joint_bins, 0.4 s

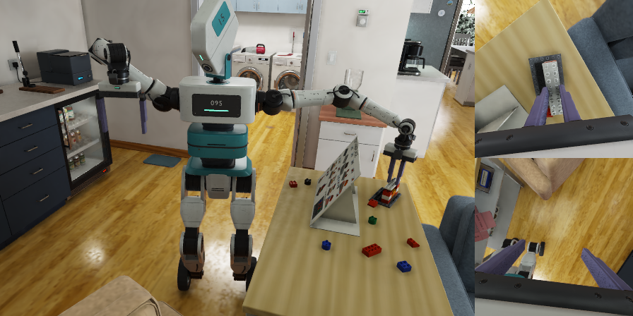R joints -21 135 40 97 -48 94 -147, 407 -303 394, 0 0 -100, 0 -100 0, 128. L joints 44 102 -81 47 -57 70 -99, 150 804 96, 0 0 -100, 63 77 0, 25. Torso joints 348. Base. Camera 1542 114 812, -91 -1 -41, -3 100 3

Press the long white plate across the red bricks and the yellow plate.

128 128 128 128 128 128 128 255 127 126 121 131 131 120 127 0 128 128 128 128
